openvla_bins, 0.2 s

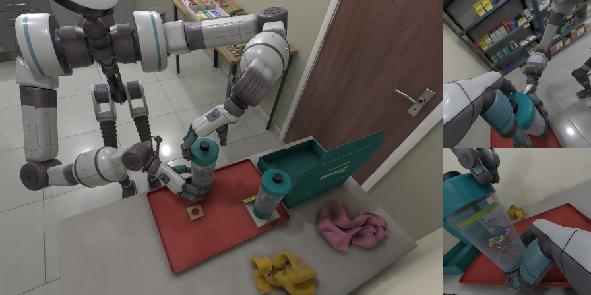R -80 132 932, 76 15 63, 37 71 -60, 71, tips 22 9 153, 29 100 155, 5 100 155. L -53 -2 802, -9 65 75, 90 -28 34, 109, tips 21 7 154, 30 -122 154, 6 -123 155. Base. Camera 824, 9 -67 -74

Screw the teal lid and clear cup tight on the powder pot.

128 128 128 128 128 128 120 128 128 128 128 128 128 128 128 128 128 127 129 134 88 82 234 128 128 128 128 128 128 128 128 128 128 128 128
